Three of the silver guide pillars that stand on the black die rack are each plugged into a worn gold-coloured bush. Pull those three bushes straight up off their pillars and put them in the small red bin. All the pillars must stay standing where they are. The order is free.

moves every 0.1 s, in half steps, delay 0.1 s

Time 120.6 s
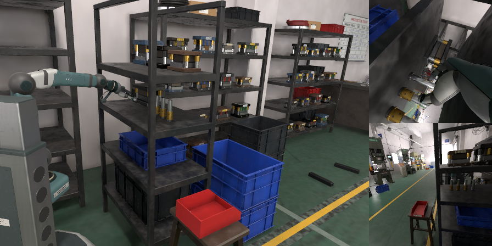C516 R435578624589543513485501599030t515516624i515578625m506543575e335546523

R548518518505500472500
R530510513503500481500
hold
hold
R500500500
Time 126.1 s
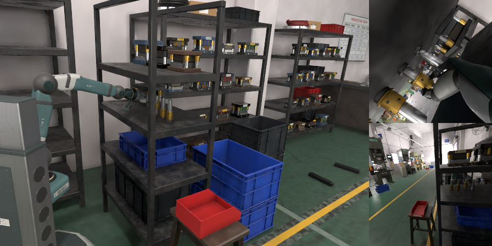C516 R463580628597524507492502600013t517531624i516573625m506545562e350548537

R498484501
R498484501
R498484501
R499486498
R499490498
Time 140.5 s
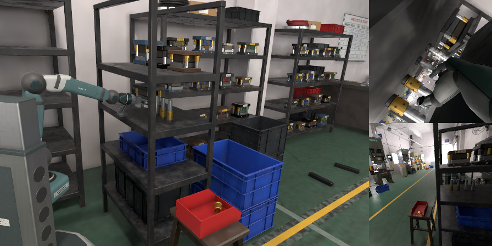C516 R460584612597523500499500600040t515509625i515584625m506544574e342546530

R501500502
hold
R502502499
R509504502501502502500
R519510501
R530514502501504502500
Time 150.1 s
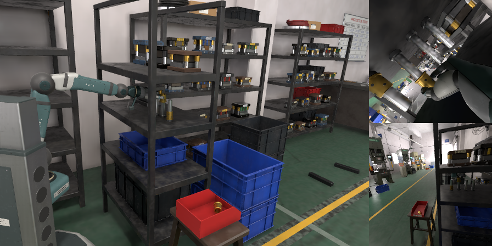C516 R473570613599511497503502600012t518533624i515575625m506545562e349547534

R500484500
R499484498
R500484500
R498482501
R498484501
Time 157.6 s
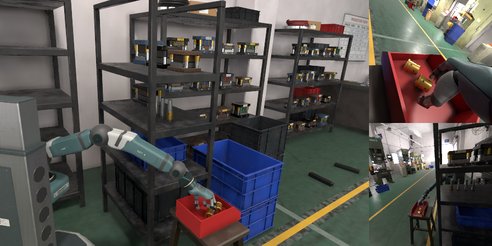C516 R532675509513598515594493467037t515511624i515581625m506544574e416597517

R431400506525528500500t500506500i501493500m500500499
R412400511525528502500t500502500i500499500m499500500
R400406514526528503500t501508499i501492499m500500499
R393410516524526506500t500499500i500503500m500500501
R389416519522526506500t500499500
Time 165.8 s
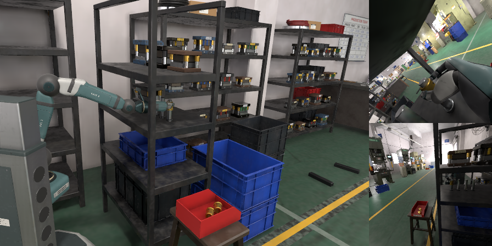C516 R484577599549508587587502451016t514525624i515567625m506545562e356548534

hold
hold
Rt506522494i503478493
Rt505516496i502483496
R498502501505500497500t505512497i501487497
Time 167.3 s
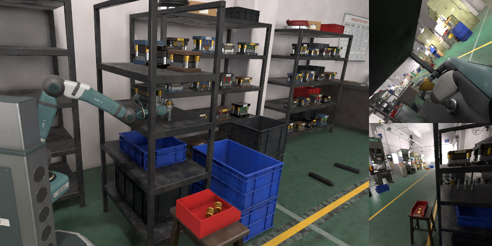C516 R484579599548490587587500451018t517522624i516567625m506544567e361550536

R500504500m500500502
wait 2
Rt498507499i500496499m500500501
Rt499515497i501488497
R502496499501500502500t500524494i503480494m500500499
R502492499t501527491i504475491m500500497
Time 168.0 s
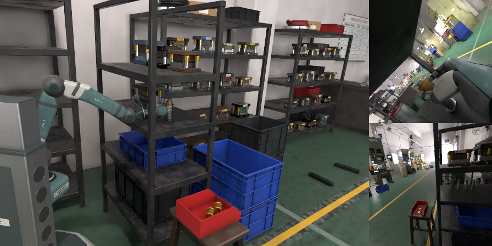C516 R484579599548490587587500451017t517523624i515567625m507544569e361550536

R500488500501500502500
R500484500502500501500t501527491m500500497
R498480501t503526492i504474491m500500497
R500480500
R499482498500500500500
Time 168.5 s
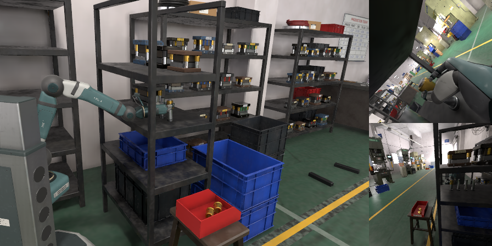C516 R484577599548490587587502452015t512525624i516567625m507544565e359549536

R499484498t507526492m500501498
R498484499
R498482501
R498482501
R500484500t508526491
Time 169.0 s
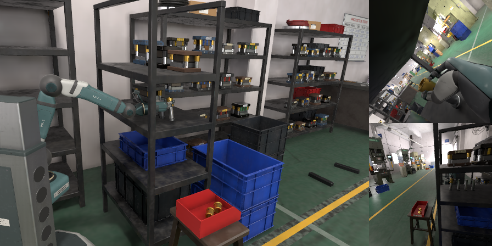C516 R484573599549490587587502451015t513525624i519567626m507545563e358549535

R500484500
R500484500
R499484498
R499486498
R498484499t507526492
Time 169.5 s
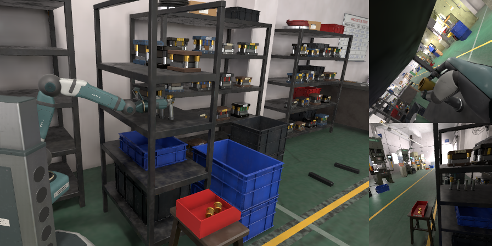C516 R484570599548490587587502451015t515526624i519567626m507545562e357549535

R498484501
R498482501
R500484500
R499484498
R499486498
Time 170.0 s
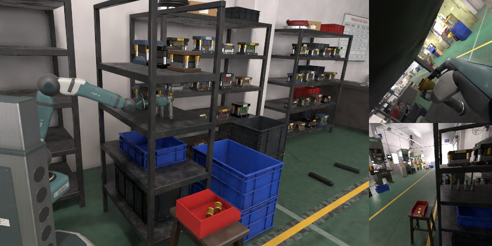C516 R484566599548490587587502452015t516525624i519567626m507545562e356548534

R500484500
R500484500t507526491
hold
hold
hold
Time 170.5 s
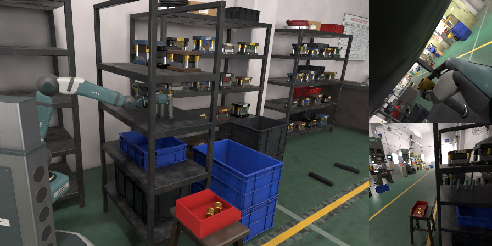C516 R484563599549490587587502451015t517525624i519567626m507545562e355548534

hold
hold
hold
hold
hold
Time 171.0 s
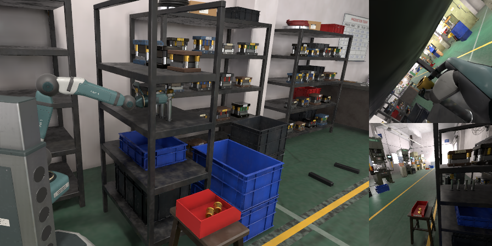C516 R484563599549490587587502451015t521525624i519567626m507545562e355548534

hold
hold
Rt501526492
hold
R493498498
R479498491
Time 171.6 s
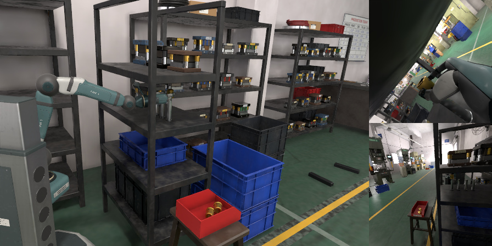C516 R484563599549490587587502451015t520525624i519567626m507545562e355548534

R460498482
R436500472
R423500467495500505500
R418500466482500519500
R422506465468500535500
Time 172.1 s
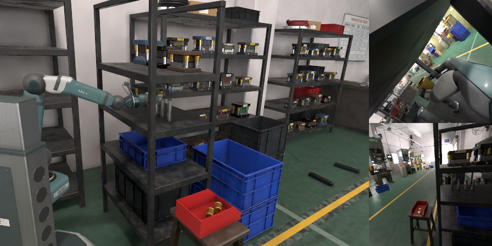C516 R470564593549493587587503451015t520525624i519567626m507545562e344546529

R426514464457498547500
R431526460452496552500
R438538454450496555500
R441552441451496557500
R442566424452496559500
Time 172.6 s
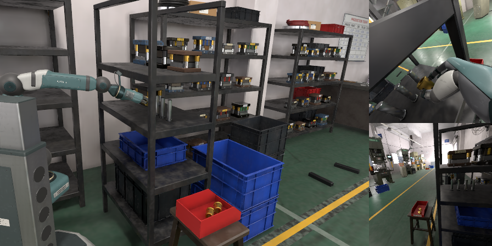C516 R452572582539545580583521448015t519525624i519567626m507545562e325547521

R448574406456498553500
R464580390463502547500
R483582376469504537500
R507582372474508528500
R529584370480508520500
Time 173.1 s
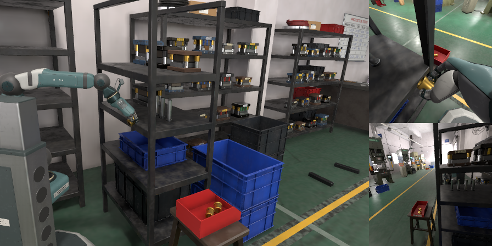C516 R441593556514579559571533439015t519525624i519567626m507545562e323548523

R556584375483506513500
R576584382483504507500
R596582394486500502500
R607580405485496498500
R619580418486490495500
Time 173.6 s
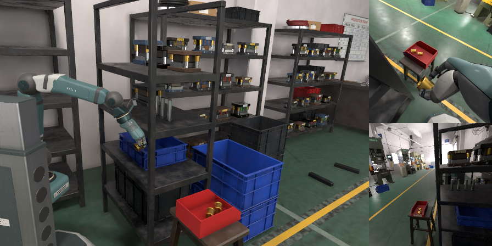C516 R458613528509588548567530432015t519525624i519567626m507545562e341546526

R624580429486488493500
R629580441485484492500
R631582448483482492500
R631584455483480492500
R629588457483478492500
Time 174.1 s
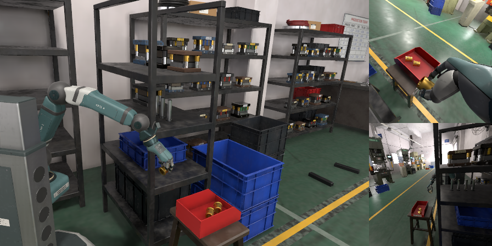C516 R489633513506593537577519439015t519525624i519567626m507545562e374554522

R628592461481476491500
R620598462481476493500
R610608462480476495500
R592614465480476495500
R567612472482478496500
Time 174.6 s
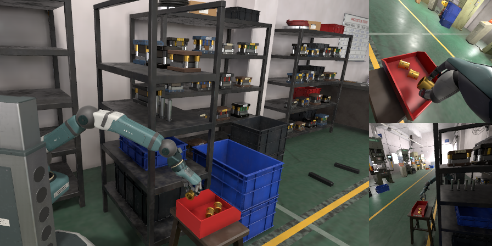C516 R518658503502597523589508455015t520525624i519567626m507545562e403577516

R544600478485482498500t501526492
R527584484487484499500
R518568489492488500500
R511550493494492500500
R505534495496494501500
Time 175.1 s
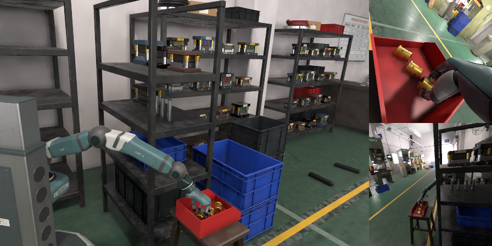C516 R527679499499599512594505467015t519525624i519567626m507545562e416597513

R501516498
hold
hold
R500500500t501522493i500477492
Rt500509498i499490498
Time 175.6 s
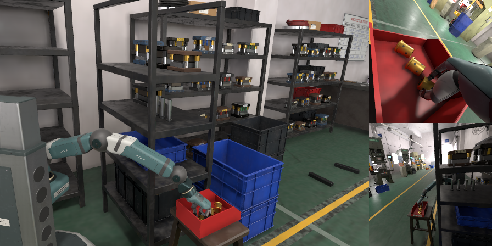C516 R527683498499599511595505469015t519525624i519567626m507545562e417601513

Rt500499500i501501500
Rt500497500i501503500
Rt500495500i501504500
Rt499490500i500511500m500499504
Rt497491500i498509500m500498507
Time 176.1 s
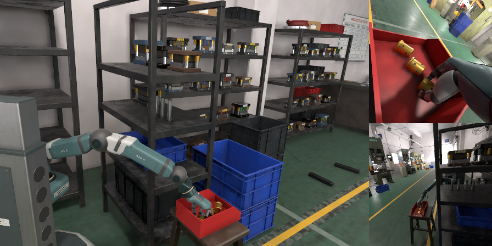C516 R527683498499599511595504469021t519521625i518571626m507545563e417601513

Rt497494500m500499509
Rt497499500i497501499
Rm500501505
hold
hold
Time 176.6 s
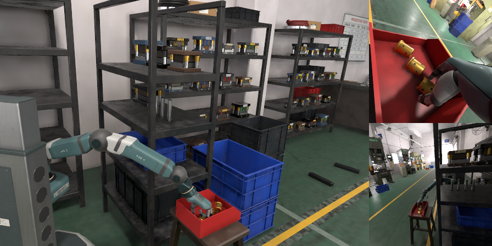C516 R527683498499599511595504469031t515514625i515578625m507543573e417601513

R501486504502502501500
R502470508503504503500
R497448513506506507500
R489432513506506507500
R468418511505506503500
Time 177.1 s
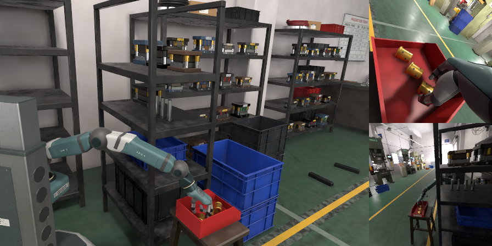C516 R527675500496599514594508466031t515515625i515578625m507544574e416599513

R446414506
R427420499499502498500
R415430492498500499500
R407438486496500499500
R407444484496500499500
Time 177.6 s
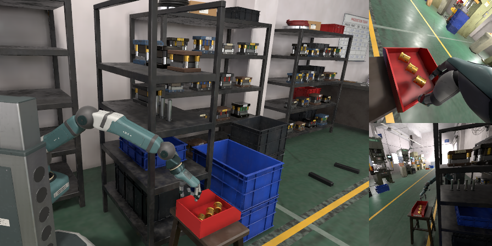C516 R511656500498599514593507464031t515515625i515578625m507544574e403577515

R417454483496500499500
R429464484496500499500
R449474489
R465482493498500501500
R482492494
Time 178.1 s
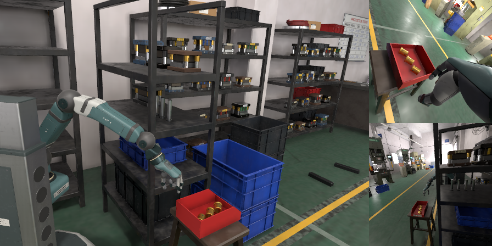C516 R493646497500599511593504464031t515515625i515578625m507544574e385561516

hold
R500500500500500500500
hold
hold
hold
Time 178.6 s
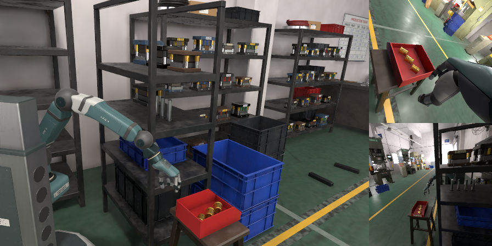C516 R491645496500599511593504464031t515515625i515578625m507544574e383560516

hold
hold
hold
hold
hold
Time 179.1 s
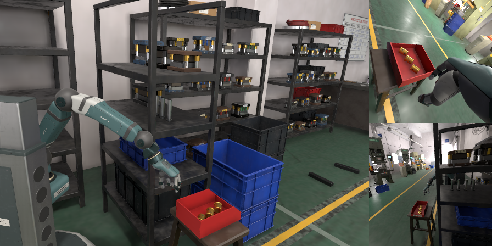C516 R491645496500599511593504464031t515515625i515578625m507544574e383560516

hold
hold
hold
hold
hold
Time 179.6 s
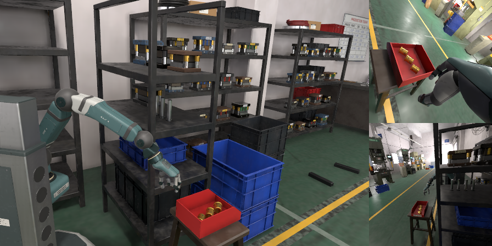C516 R491645496500599511593504464031t515515625i515578625m507544574e383560516

done
